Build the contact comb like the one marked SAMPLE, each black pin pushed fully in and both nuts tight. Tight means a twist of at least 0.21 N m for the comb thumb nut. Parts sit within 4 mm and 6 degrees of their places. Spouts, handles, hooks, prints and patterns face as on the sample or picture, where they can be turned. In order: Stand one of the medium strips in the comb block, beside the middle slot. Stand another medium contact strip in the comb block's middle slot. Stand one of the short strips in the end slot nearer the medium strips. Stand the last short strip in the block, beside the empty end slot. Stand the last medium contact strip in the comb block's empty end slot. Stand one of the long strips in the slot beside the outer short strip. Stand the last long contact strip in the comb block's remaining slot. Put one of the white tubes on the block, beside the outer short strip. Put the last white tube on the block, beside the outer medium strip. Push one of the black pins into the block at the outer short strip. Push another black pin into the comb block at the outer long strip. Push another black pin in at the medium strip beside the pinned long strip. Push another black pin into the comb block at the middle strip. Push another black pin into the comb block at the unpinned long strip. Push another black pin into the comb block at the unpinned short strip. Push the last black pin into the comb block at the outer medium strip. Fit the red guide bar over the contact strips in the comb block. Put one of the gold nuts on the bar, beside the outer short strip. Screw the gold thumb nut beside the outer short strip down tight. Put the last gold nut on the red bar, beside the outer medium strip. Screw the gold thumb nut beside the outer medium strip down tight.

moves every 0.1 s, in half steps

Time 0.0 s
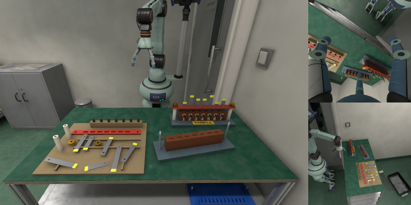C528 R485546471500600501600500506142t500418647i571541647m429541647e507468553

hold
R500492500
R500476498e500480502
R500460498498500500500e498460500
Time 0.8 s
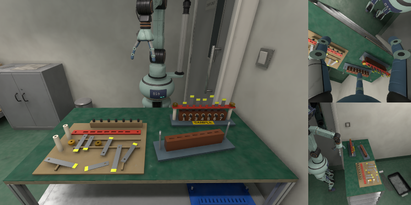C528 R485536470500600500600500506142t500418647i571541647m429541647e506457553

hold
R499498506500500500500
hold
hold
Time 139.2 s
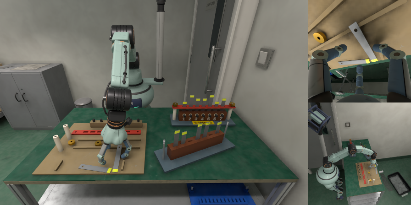C528 R454610352478598499553511416072t500456647i538522647m462522646e462508429

R500512500
R492508499
R484504499
R480500499
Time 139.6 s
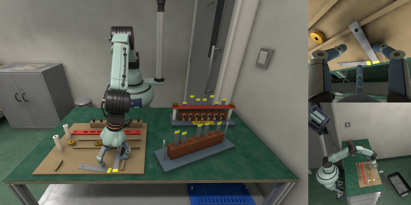C528 R452612352478598499553511416072t500456647i539522647m462522646e461509429

R478500500
R477500498
R477500498
R480500499
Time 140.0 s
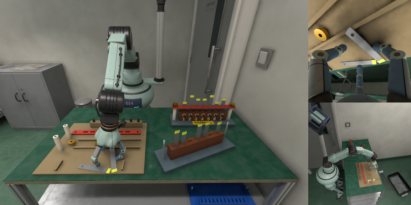C528 R447612352478598499554511416072t500456647i539522647m462522646e458509428

R486498500i499499500
R496488499
R502480500
R504484499
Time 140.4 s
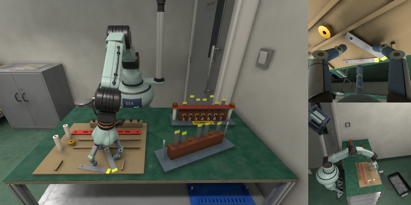C528 R446610352478598499553511416072t500456647i538522647m462522646e457508429

hold
hold
hold
R500482498502494500500t500507493i490494486m510494486
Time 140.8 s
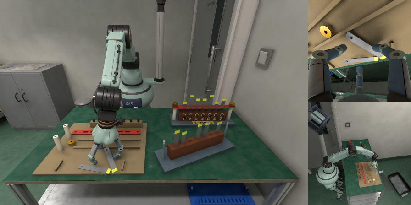C528 R446609352478598499554511417071t500456647i538521647m463522646e458508429

R501468494504486499500t500511489
R504470485504476499500t500511487i491495488m509495488
R505482481508470497500t500510492i491495496m509495496
R505492479510466496500i497499499m503498499
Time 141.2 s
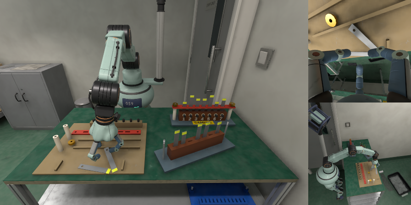C528 R447603349480598499569514429041t500470633i524514633m476514633e457508429

R503496479510464496500i495497500m505497500
R501498482510464496500t500503499i497498499m503498500
R501500484510464496500t500497501i498499499m501499499
R501502484510462496500t500501499i494497498m505497498
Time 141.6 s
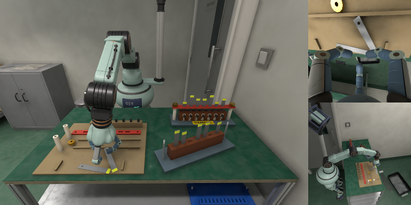C528 R447603345483598502586516452035t500472633i521512632m479512632e457514426

R503504483508464497500t500503500i499500500m501500500
R503512483507464495500t500504498i498499499m503499499
R503520483505466495500t500505498i496498498m504498498
R502532488504476497500t500501500i501501501m499500501
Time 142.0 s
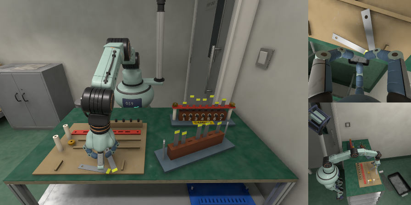C528 R448606341486599503596515477027t500477631i518510631m483510631e456521424

R501540494502484500500
R500528498
R500510500500498498500
Ri501500500
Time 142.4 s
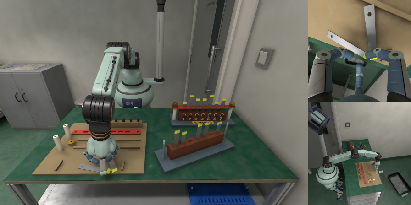C528 R448611341486599503597514482031t500476632i520512633m480511633e456525422

R500500500500500500500
hold
R496510499
R491520497
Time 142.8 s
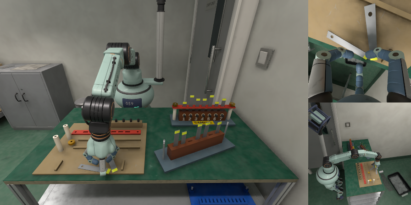C528 R448612340486599503597514482031t500476632i520512633m480511633e456525422

R493526497
R498526498
R500520500
R500516500
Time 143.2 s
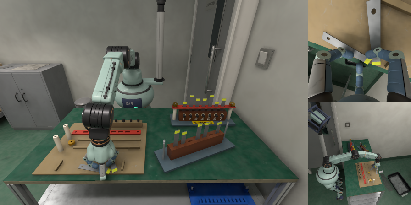C528 R447617340486599503597514482031t500476632i520512632m480511633e456529421

hold
R500506500
hold
R500504500t500505500i497499501m505498500
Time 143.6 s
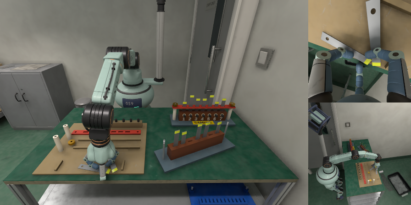C528 R447617340486599503597514482030t500476632i520511631m480511633e456530421

hold
Rt500505500i497499501m505498500
Rt500504500i497498501m501500500
Rt500503500i497498501
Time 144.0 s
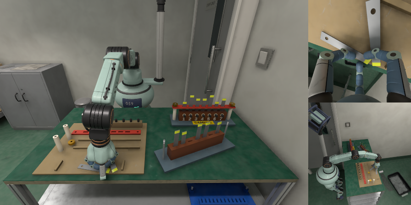C528 R447617340486599503597514482020t500483633i516509632m484510633e456530421

Rt500499500i500501500m501499499
Rt500501499i498499499m505497498
Rt500502498i496498498m507495497
Rt500503498m506496497
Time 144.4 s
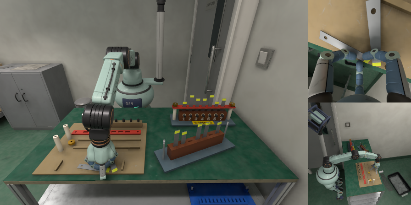C528 R447617340486599503597514482016t500484632i514508631m487507632e456530421

hold
Rt500502500i497499499m502499499
Rt500502500
R500498500t500499502i502502503m496503503
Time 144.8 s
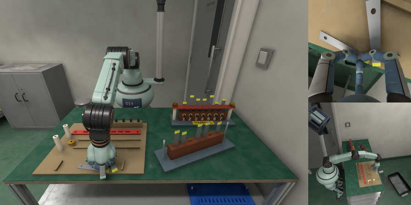C528 R447618340486599503597514482008t500486631i511506630m491505630e456530421

R500490500
R498478500
R496468501m498501501
R490458502
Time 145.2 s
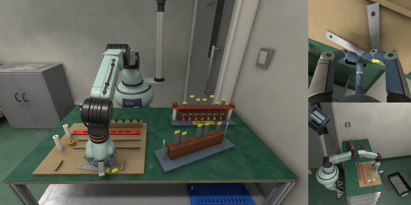C528 R447612340486599502597514482015t500485632i513508633m487508633e455527422

R484450503
R478446504
R470446505
R464452506
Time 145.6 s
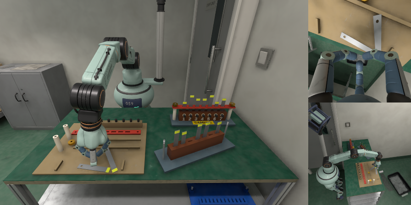C528 R441600341486599502597514482015t500485632i513508633m487508633e453520424

R463458506
R463466508
R467474508
R476484504
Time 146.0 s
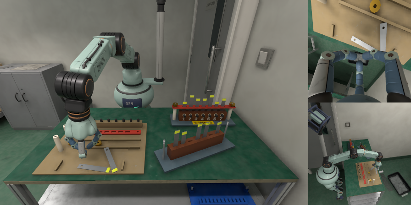C528 R434594343486599503597514482015t500485632i513508633m487508633e449515426

hold
R498498500
R500500500
hold
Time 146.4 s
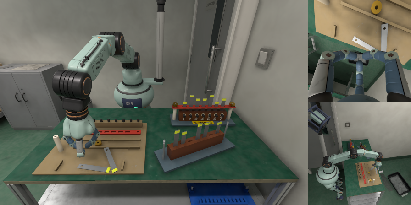C528 R433593343486599503597514482015t500485632i513508633m487508633e449515426

R500490500500502500500
R500468498498502500500
R500442498494502499500
R500422498490502500500
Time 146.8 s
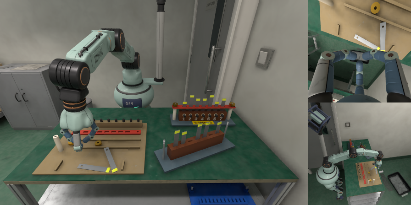C528 R433584342486599500597513480015t500485632i513508633m487508633e449511428

R500410498488502500500
R502402498484502501500
R502400498482502501500
R502398498482500501500
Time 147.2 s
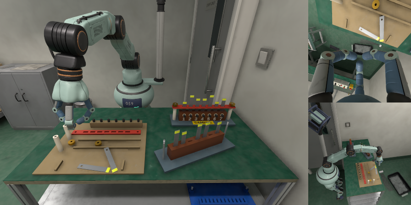C528 R433562342486598487597511477015t500485632i513508633m487508633e449498435

R502400498482498503500
R500400498482498503500
R500400498482498503500
R500400498480498503500
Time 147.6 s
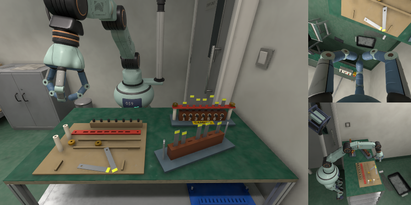C528 R433540341484595473597510477015t500485632i513508633m487508633e450488443

R502402500480498503500
R502406502482500501500
R500418502486500500500
R498436502492500501500
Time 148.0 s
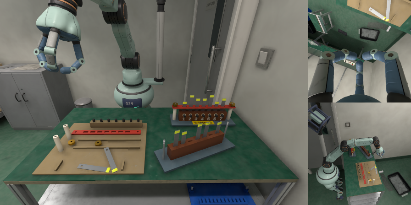C528 R433521341483591462597508477015t500485632i513508633m487508633e451482449

R500456500
hold
hold
R500500500
hold
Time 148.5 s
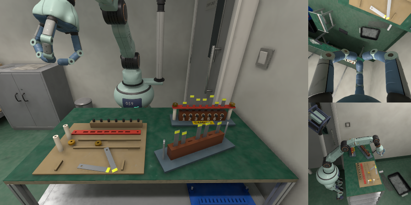C528 R433517341483591462597508477015t500485632i513508633m487508633e451482449

hold
hold
B498498502
B496495504
B494492506
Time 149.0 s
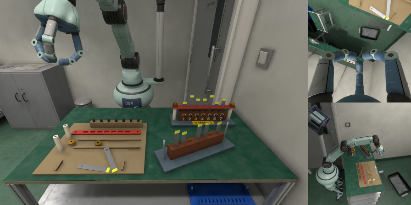C528 R434517342483591462597509477015t500485632i513508633m487508633e450482450

B493489507
B491487509
B489484511
B487482513
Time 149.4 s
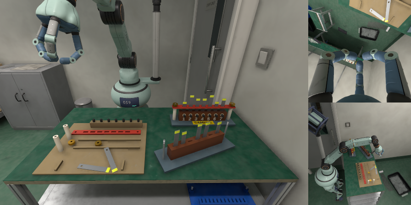C528 R432517345484591461598509480015t500485632i513508633m487508633e446482453

B485480514
B484478515
B483475517
B481473519
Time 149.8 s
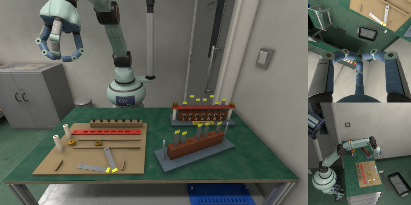C528 R430517352486591460599509485015t500485632i513508633m487508633e439482460

B480472520
B478469522
B477468523
B476466524
